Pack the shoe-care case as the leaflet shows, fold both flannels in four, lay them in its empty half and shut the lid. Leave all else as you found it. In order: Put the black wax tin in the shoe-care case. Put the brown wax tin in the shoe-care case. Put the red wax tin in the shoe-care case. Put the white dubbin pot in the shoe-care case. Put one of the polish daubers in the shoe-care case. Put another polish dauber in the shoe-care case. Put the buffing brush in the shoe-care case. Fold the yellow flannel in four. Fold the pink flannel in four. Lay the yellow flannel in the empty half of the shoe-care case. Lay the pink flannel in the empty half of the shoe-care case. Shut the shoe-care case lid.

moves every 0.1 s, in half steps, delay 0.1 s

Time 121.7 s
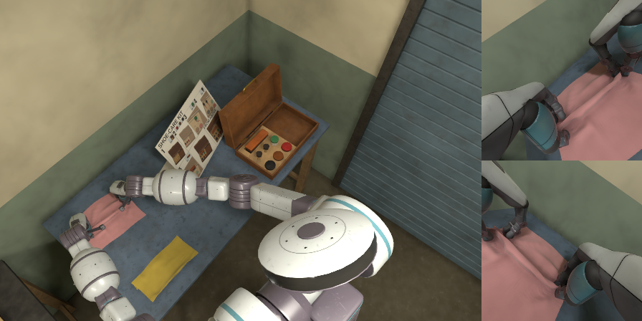C559 R362898437500600500417500556000t521545654i531561655m507562653e497825411 L327898398500600500556500417020t523458650i530420653m506417653e409838286

Lt501488496i500510498m500507499
Li500510498m500506500
Lt501488496i500511497m500505500
Lt501486495i500513496m500505499
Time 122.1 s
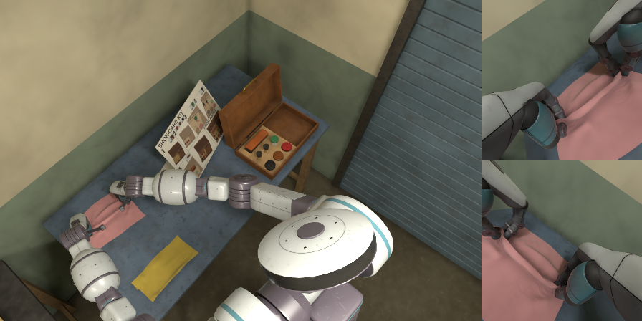C559 R362898437500600500417500556000t521545654i531561655m507562653e497825411 L327898398500600501556500417000t523447648i530427652m506427651e409838286

Lt501485494i499514495m501505499
Lt501484494i499515495
Li499516495m500504500
Lm500505499
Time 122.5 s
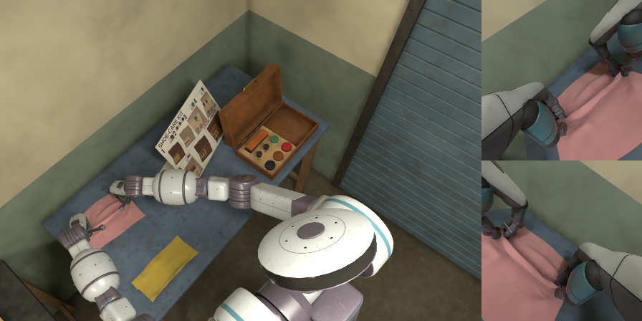C559 R362898437500600500417500556000t521545654i531561655m507562653e497825411 L327898398500600501556500417000t523446649i530427653m506431651e409838286

R500504500 L498502501t502482493i500517494
R499484503e504492514 L496482502t502481492i500518493m500505498
R499458503 L495456502m500505498
R498430505 L491430504t501481492m500506498
R502422504 L493420503
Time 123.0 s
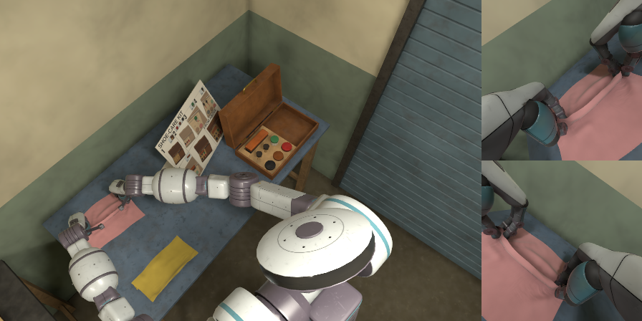C559 R361894437500600500417500556000t521545654i531561655m507562653e498824413 L326894398500600500556500417000t524447650i531428653m506433652e408837285

R503424503 L495422502t501480492i498519493
R502424504 L493424503
R500422504e503472525 L491422504t501480491
R502428504500500500500e504472524 L492428501t501479491i499520492m501506498
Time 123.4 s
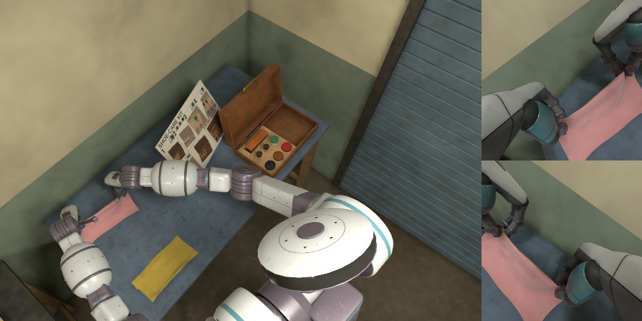C559 R362878438500600500417500556000t521545654i531561655m507561653e499820418 L324877399500600501556501417000t524446650i530427654m506434652e404832285

R514462492504500505500 L506460489504500505500i499521492
R529506476510500508500 L521500473509500509500
R540542467512500512500 L533538461512500512500t502478490e524542421
R539546465513500514500 L533544461515500513500m500506497
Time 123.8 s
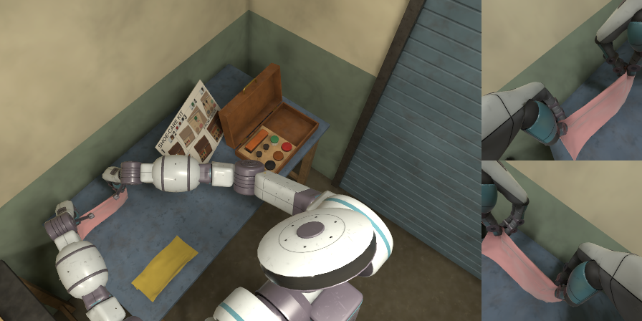C559 R364869436496600504417495556000t521545654i531561655m507561653e503820422 L326868397497600503556505417000t523447650i529427654m506434653e403832280

R536548468513500514500 L534548463515500513500i500521492
R538558467514500511500 L534556463513500514500
R538558467514500511500 L534556463513500514500m501506497
R538556467514500511500e551548492 L533554461513500514500t502477490i500522491
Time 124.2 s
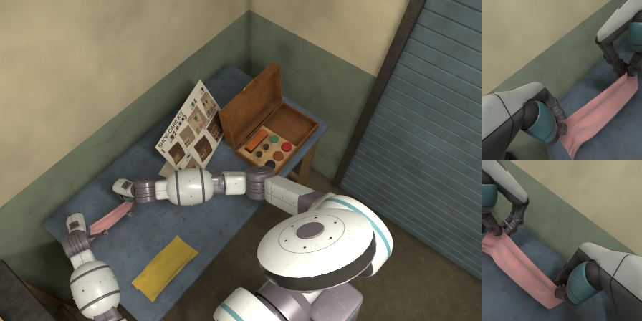C559 R371878429486598513418481554000t521545654i531561655m507561653e515832422 L333877391487598513555518418000t523447651i529428655m506434653e411841264

R539556465513500514500e551546488 L535556460513500514500
R538558467513500514500e550548484 L533556461513498514500
R533550472512500512500 L529548467512500512500m500507497
R527546477510500508500 L524544471511500510500
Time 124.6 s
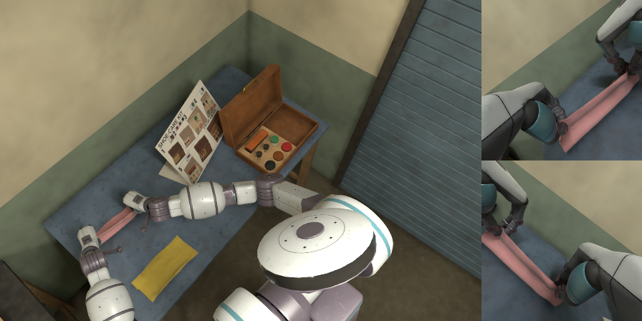C559 R378888422477595522421468552000t521545654i531561655m507561653e525842420 L339887384478595522553531421000t524447651i531428655m506434653e421848252

R521536484510500508500 L516536477509500511500
R518534487510500507500 L513534481509500509500
R514526492506500504500 L510524489
L504512494
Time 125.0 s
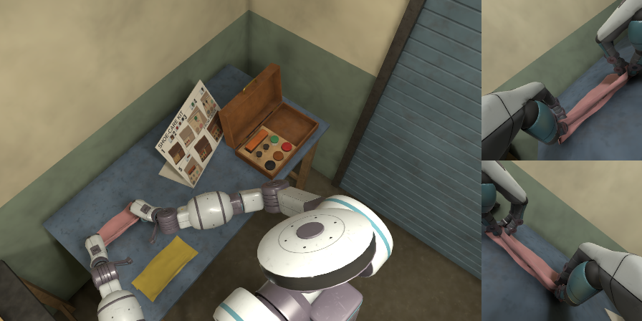C559 R381894418471592528423461550000t521545654i531561655m507561653e531848416 L343894380472592529550540423000t524446651i531428655m506435652e429853245

hold
R501508502500500500500
hold
hold
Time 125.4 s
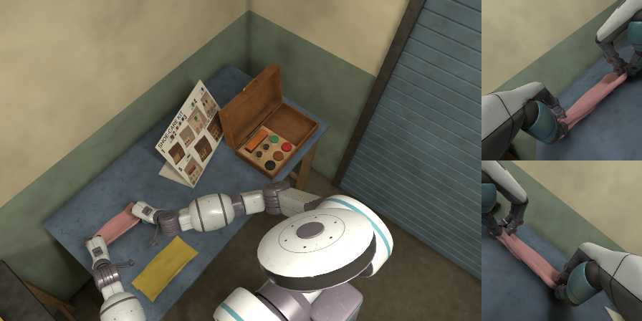C559 R382896417470591530423459549000t521545654i531561655m507561653e532849415 L344895379470591530549542424000t524446651i531428655m506435652e430854244

R509498496 L506496489
R517494490 L513492481
R521494484 L518494477
R521502484e512504503 L520500476
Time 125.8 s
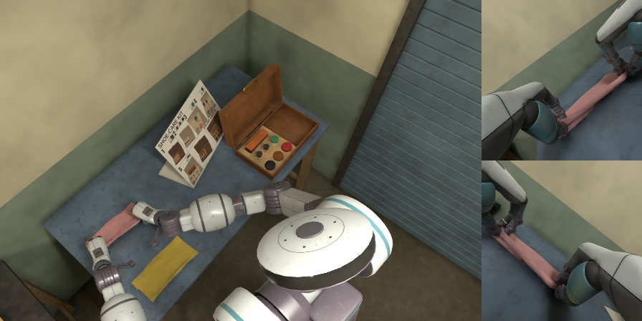C559 R383895416470591529423458549000t521545654i531561655m507561653e533850416 L346895378471591530550541424000t524446651i531428655m506435652e431854242

R518508485 L518506477
R513512490 L513510481
R509510496 L508508488
hold
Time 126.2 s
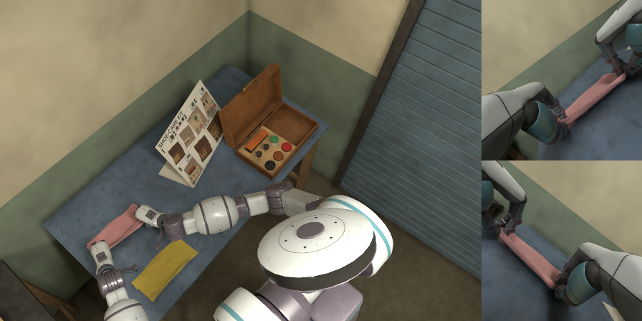C559 R387896413470591529424458549000t521545654i531561655m507561653e535851416 L350895373471591530550541424000t524446651i531428655m506435652e434854238

hold
hold
Rt504534486i497479490 Li498522491
Rt503524490i498488494m500500498 Lt500486494i498515494m501500499
Rt501505497i499505500m499511501 Lt498504500i498502498m500491501
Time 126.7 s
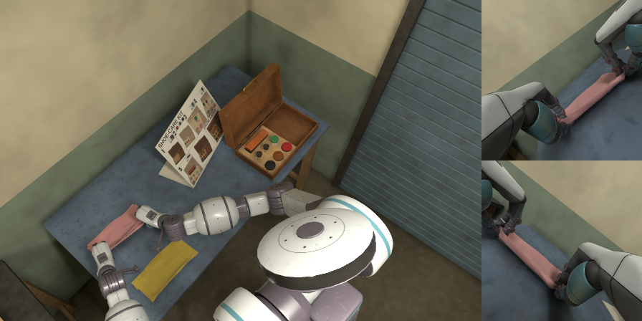C559 R387896413470591529424458549000t521545654i531561655m507561653e536851416 L350895373471591530550541424000t524446651i531428655m506435652e434855237

Rt500491500i499516500m499514501 Lt497516502i499493499m500485502
Rt500487501i499518500m499517502 Lt497519503i499492500m500486502
Rt500486501i499517499 Lt498516502i500491501
Rt500493501i500507500m500506501 Lt499507501i500497501
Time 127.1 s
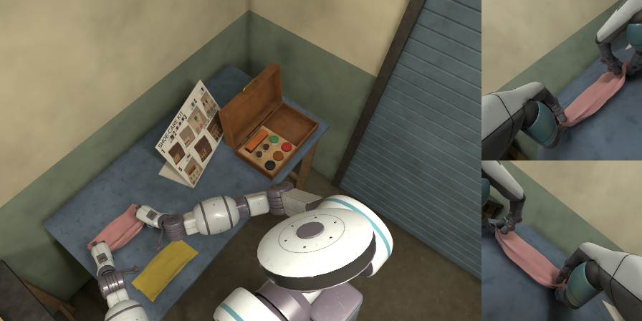C559 R387896413470591530423458549006t521545652i530571655m506572653e536851416 L350895373470591530550541424009t522454652i530425654m506425654e434854237

Rt500494500i500501500
Rt500495501i500498500
Ri500498500 Lm500501500
Rt500494501 Lt501502501
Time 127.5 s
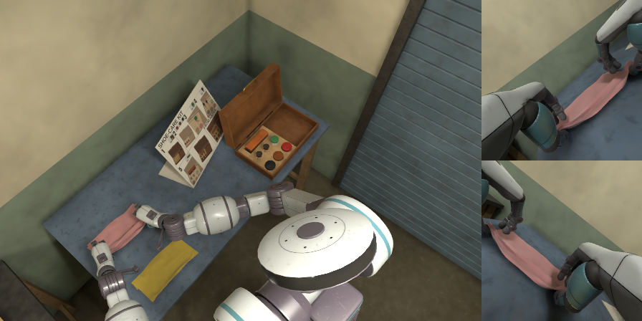C559 R388896413470591530423458549023t521538652i530581654m506581655e536851416 L350895373470591530550541424023t521463653i530420655m506419655e434854237

Lt501503501
Rt500494502
R503500497t500490502i500503500m500502500 L502500499t501505501i500499500m500498500
R513478485499496498500t500486502i500506500m500506500 L514482487500502500500t501509501i500495500m500495500
R525456473501494497500t501481501i500509500m500509500 L527462477498504501500t501514500i500492500m500492500
R533444461501488497500t500485499i500510500m500510500e520486526 L532446483496512502500t500513500i500490500m500490500
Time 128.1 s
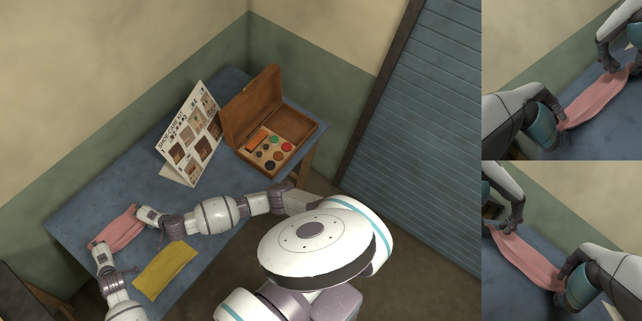C559 R389895412470591529423459548031t521531654i530583655m506583655e537851416 L351894372471591530549541423028t522466654i530419655m506418655e434854235

R534452449499482494500t500496499e520482530 L532450499493520499500t500507499i500491500m500491500
R528472459500474491500t500502499e519474537 L520468511490526498500
R516488468499466487500t500504500 L507488516489532496500
R515496471499464487500t500503500i500501500 L500494520489536496500
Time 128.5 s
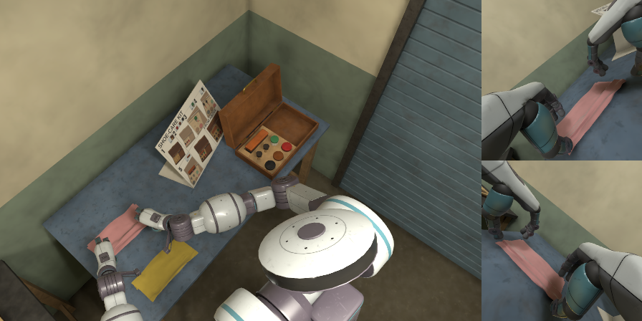C559 R395885403470592526416461538052t522520653i530592655m506593655e541848422 L358885370474592529539538416050t522478653i530408655m506407655e426844228

R517494464499462487500 L499492522488536497500
R520498458498462486500 L503494525488534497500
R521492460496462486500e499450547 L502492530488534499500
R521494460496462486500e496448546 L501492532488536499500
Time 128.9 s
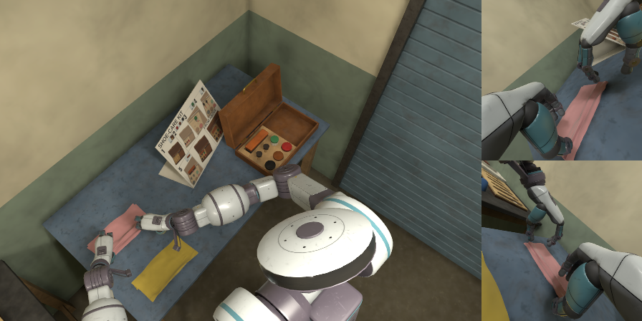C559 R399884395473594519406470514050t522523653i530593655m506593655e543840431 L358884375482595526518529406050t522478653i530407655m506407655e410828231

R521496460497462488500e490448542 L500492535488536497500
R520496458499462487500 L500492535489536496500
R520496456498462486500 L502494534489534496500
R519494459496462486500 L501494532488534499500
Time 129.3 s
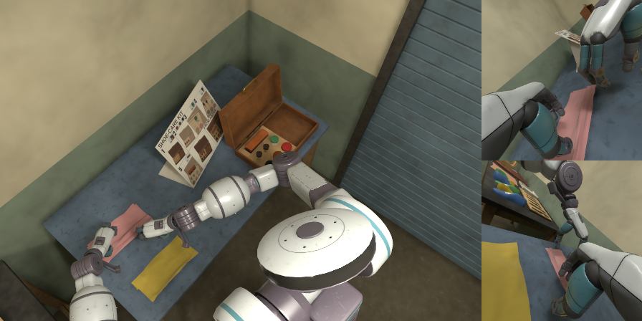C559 R404883386477597512403478489050t522523653i530593655m506593655e542830439 L359882381489597522493521402050t522478653i530407655m506407655e403824241

R519494459496464486500 L502492534488534499500
R519496459498464486500 L504494533486534498500
R519496459498462486500 L504494533486534498500
R519496459498462486500e460436518 L502494534487534499500
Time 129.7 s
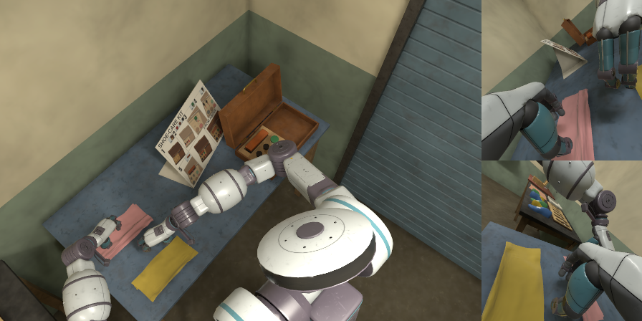C559 R408882377484599506408487464050t522523653i530593655m506593655e537819445 L360881388495599516469513406051t522478653i530407655m506407655e399824256

R518496457498462486500e457440511 L504494533488534499500
R517494455496464486500e456448505 L504494533488534499500
R518494457497464488500 L504494533487534499500
R518496461499466487500 L503496531487532499500
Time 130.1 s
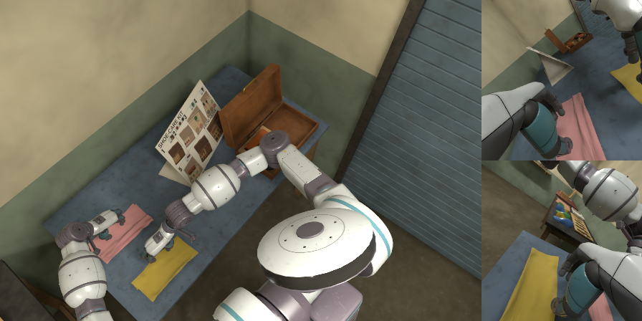C559 R412881369491600502418494443050t522523653i530593655m506593655e529807447 L361880394498600509449507414051t522478653i530407655m506407655e396822273

R513496466499470487500 L502494530488526499500
R509498476499480492500 L502496519493518499500
R504500485498488496500 L502496510496512500500
R502500495499494498500
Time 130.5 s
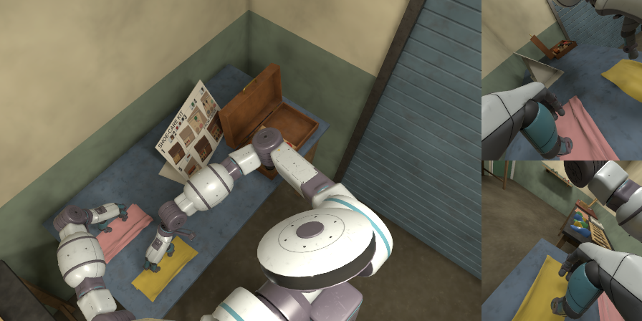C559 R416880361499600500434499425050t522523653i530593655m506593655e522803446 L361879400500600501431501427051t522478653i530407655m506407655e395818288

hold
hold
hold
R496524502 L500526500500498500500
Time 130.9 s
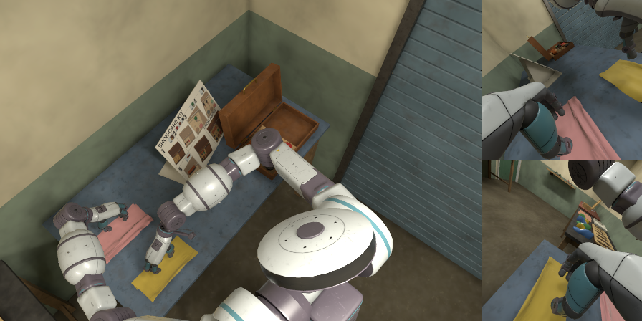C559 R416880360500600500436500423050t522523653i530593655m506593655e521803446 L362879400500600500429500429051t522478653i530407655m506407655e395818290

R494546501 L501550497500494500500
R494564501e495530485 L503568497500492500500e511520500
R490560502e493524485 L502562499500494500500
R493548503 L501548497500496500500
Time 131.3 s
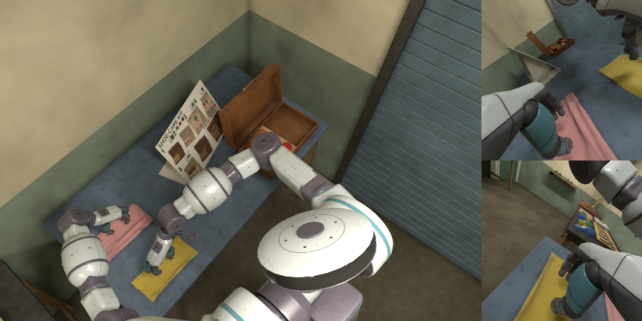C559 R415888360500600500436500424050t522523653i530593655m506593655e521807443 L362888400500600500432500427051t522478653i530407655m506407655e397821290

R500540500 L505542498
R499528503 L500528500
R500522500 L500522500
R502518499 L501518497
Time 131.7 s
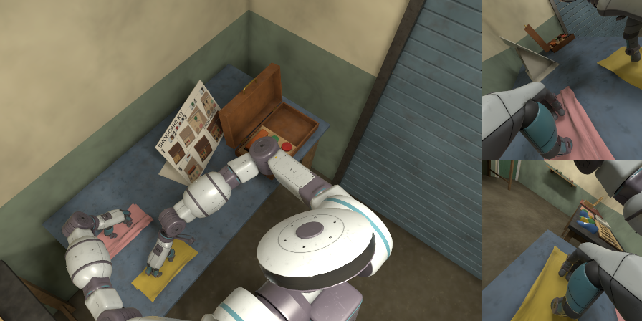C559 R414896361500600500436500423050t522523653i530593655m506593655e520811441 L362896400501600500433500425051t522478653i530407655m506407655e399823291

L500508500
hold
Rm500501500 Lt500499501
Rt500502500i500499500m500498500 Lt500498501i500502500m500502500
R497506499t500505500i500495500m500495500 L501506502t500495500i500505500m500505500
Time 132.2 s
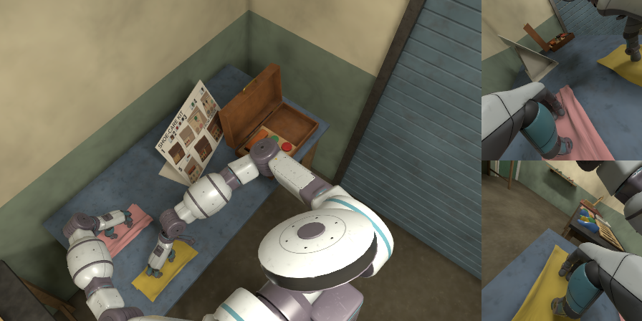C559 R414898361500600500436500424050t521523653i530593655m506593654e520812441 L362897400501600500433500425051t522478653i530407655m506407654e399824292

R496506495 L502506504t500494500
R494506496i500495500m500495500 L502506505i500506500m500505500
R494506496t501505500i500495500m500495500 L502506505t500495500i500506500m500505500
R494506496i500495500m500495500 L502506505t500495500i500506500m500505500
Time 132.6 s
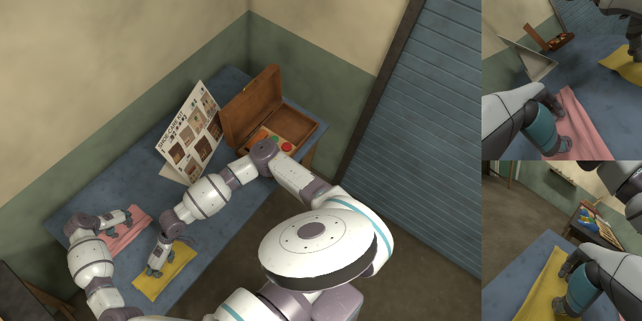C559 R414898360500600500436500424043t521525653i530589654m506588654e519812440 L363897400500600500433500425043t521474654i530411655m506412654e399824292

R494506496t501505500i500495500m500495500 L502506505t500495500i500506500m500505500
R497506497t501505500i500495500m500495500 L502508505t500494500i500506500m500505500
R497506497t500505500i500495500m500495500 L502508505t500494500i500506500m500505500
R495506498t500506500i500495500m500495500 L504508505t500493500i500506500m500505500
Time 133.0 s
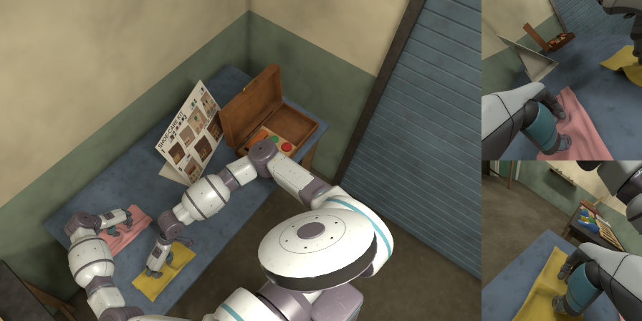C559 R413898359500600500436500423035t521528653i530583655m506582655e518812439 L363897401500600500433500425033t521471654i530418655m506418654e400824292

R494506496t500506500i500495500m500495500 L504508505t500493500i500507500m500505500
R494506496t500506500i500495500m500495500 L504508505t500493499i500507499m500505500
R494506496t501506500i500495500m500495500 L502508505t501492499i500507499m500505500
R495506498t501507500i500495500m500495500 L503508507t501493500i500506500m500505500
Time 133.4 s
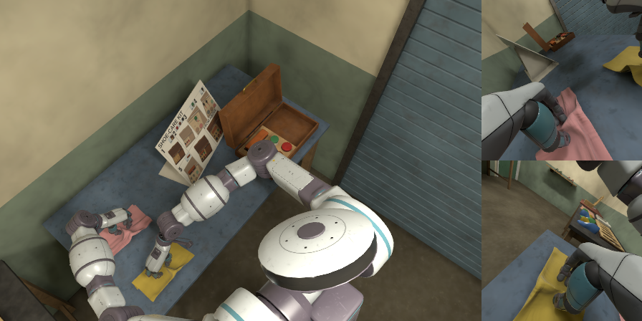C559 R412898358500600500436500424024t521532654i530578655m506576655e518812439 L364897402500600500433500425021t521466654i530425655m506424655e400824293

R495506498t501507500i500495500m500495500 L505506506t501494500m500505500
R497506497t500508500i500494500m500495500 L504506505t500494500i500505500m500505500
R496506495t500508499i500494500m500494500 L504508505t500493500i500506500m500505500
R494508496t500508499i500494500m500494500 L504508505t500493500i500506500m500505500
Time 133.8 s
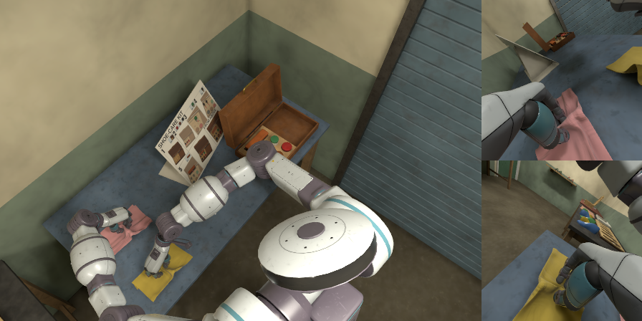C559 R411898357500600500436500424013t521538654i530572655m506570655e517812438 L365897403500600499433500425009t521460654i530432655m506430655e400824293

R494508496t500508499i500493499m500494499 L505508506t500492499i500506499m500505500
R497506497i500494500m500494500 L505508506t501498499i500505499m500505500
R497506497t500503500i500494500 Lm500506500
Rt501507498m500498499 L502508504t502484496i500509497m500503498
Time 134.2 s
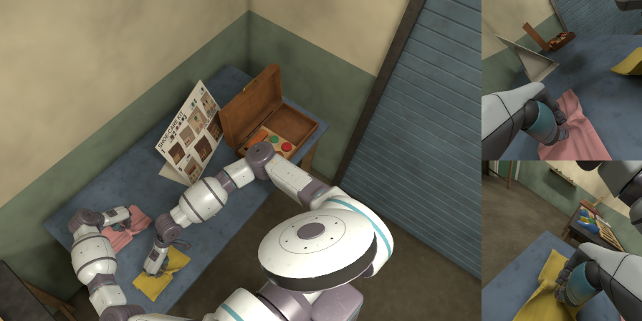C559 R411898356500600500436500424001t521543654i530565655m505564655e516813437 L366897404500600500433500425001t521457654i530436655m506435655e400825294

Rt502521493i499488495m501494496 Lt503472491i499516494m500505496
Rt504533488i499481492m501490495 Lt504462485i498522490m501508494
R498506501t504535486i499479490m501488494
Lt504464485i498523489
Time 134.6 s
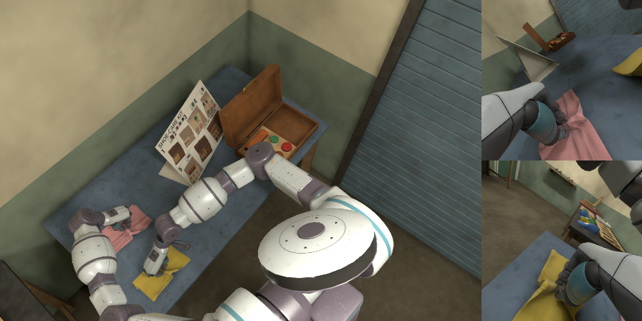C559 R410898356500600500436500424000t520544654i528563655m506562654e516813437 L366897404500600500433500425000t521456654i530437655m506437654e400825294

Rt506534486i502478490
Rt505534486
hold
hold
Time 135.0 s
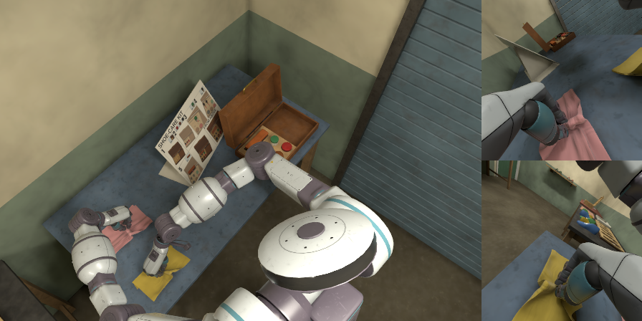C559 R410898356500600500436500424000t522547653i531563655m504559653e516813437 L366897404500600500433500425000t521455654i530436655m507438653e400825294

Ri497478490
hold
hold
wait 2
R499490503 L500490500
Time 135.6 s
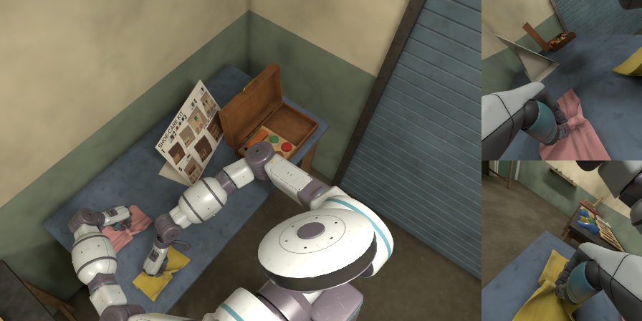C559 R410898356500600500436500423000t521548653i529564655m504559653e516813437 L366897404500600500433500425000t521455654i530436655m507438653e400825294

R499472503e498480510 L500472500
R498454501e497470512 L498452501
R499446498e497468512 L500444500
R503454497 L502454499
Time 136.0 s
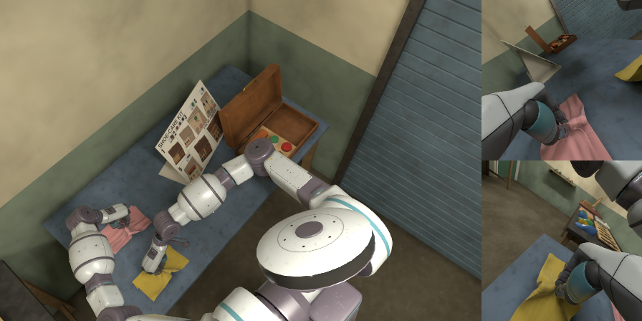C559 R410891356500600500436500424000t521548653i529564655m504558653e515809439 L366890404500600500433500425000t521455654i530436655m507438653e399823292

R502468499 L502468499
R500484500 L500486500
hold
R500502500
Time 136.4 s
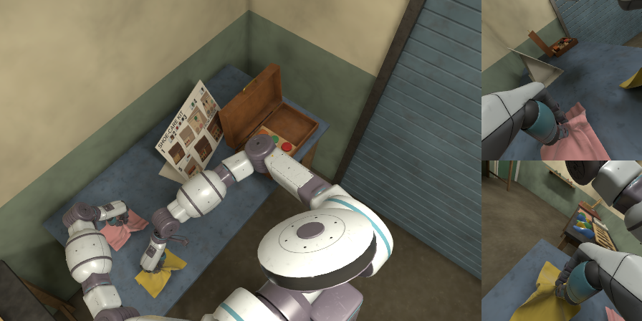C559 R410885356500600500436500424000t521548653i529564655m504558653e515805441 L366884404500600500433500426000t521455654i530436655m507438653e397821291

hold
hold
hold
L502502499
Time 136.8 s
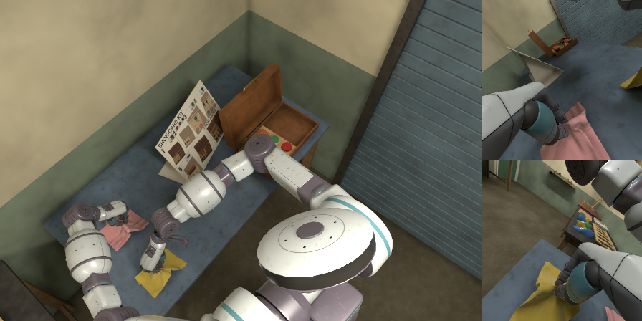C559 R410885356500600500436500424000t521548653i529564655m504558653e515805441 L366884404500600500433500426000t521455654i530436655m507438653e397821291

hold
L501502497
hold
hold
hold
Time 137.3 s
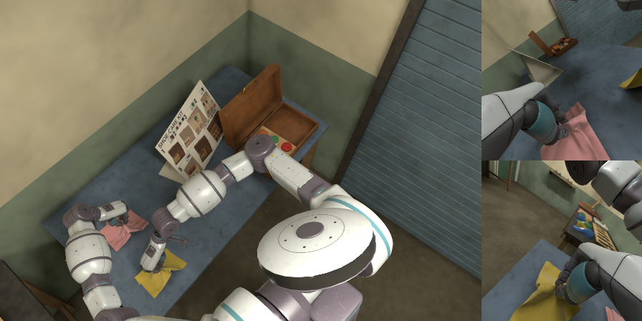C559 R410885356500600500436500424000t521548653i529564655m504558653e515806441 L366884404500600500433500426000t521455654i530436655m507438653e397821290

R500476500 L500476500
R500450500 L500448500
R500426500 L498424501e482468489
R504426498 L502422499e482466489
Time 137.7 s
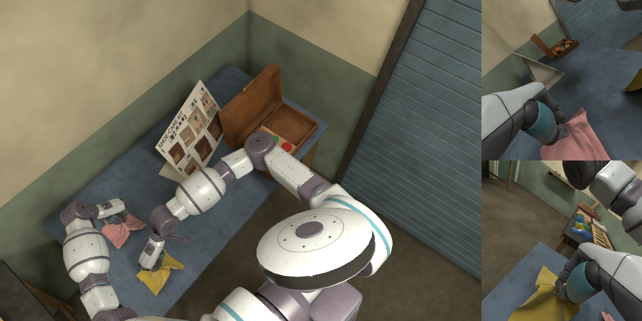C559 R410880356499600500436500424000t521548653i529564655m504558653e515803442 L366879404500600500433500425000t521455654i530436655m507438653e396819290

R502422499 L501420497
R500422500e495454513 L502420499
R500420500e494452511 L502420499
R502424505e499454513 L503424497500498500500
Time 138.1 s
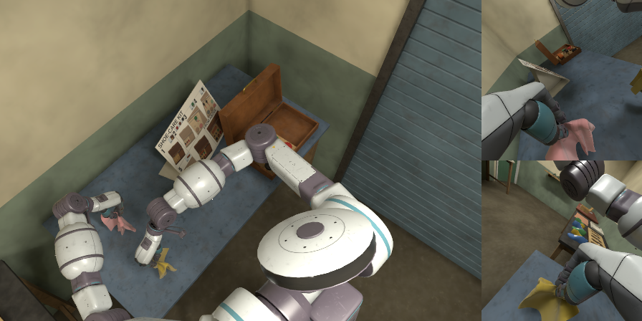C559 R410861356499600500435500424000t521548653i529564655m504558653e515794445 L367860404500600500433500426000t521455654i530436655m507438653e392813288

R507432525499506498500 L512438488500490500500
R512442550499514498500 L522462477500480500500
R519458575500520500500 L528480470499470498500
R520470592500524500500 L532490468499466498500
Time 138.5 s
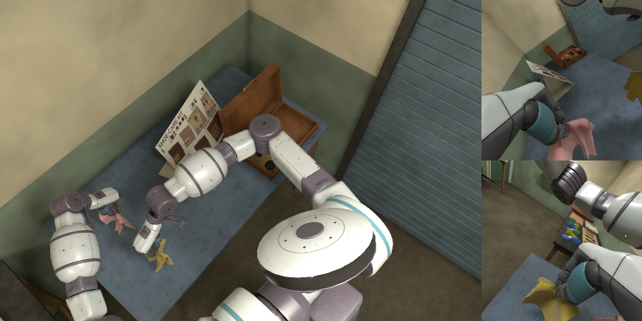C559 R412848363500600500431500428000t521548653i529564655m504558653e518786449 L370849401500600500441500419000t521455654i530436655m507438653e390809282

R522478602499526498500e570478538 L534498465500464500500
R522480602499526498500e571476536 L538500463502462499500
R522480602500526500500e571478531 L537500461502462499500
R523480599502526499500 L536500459502462499500
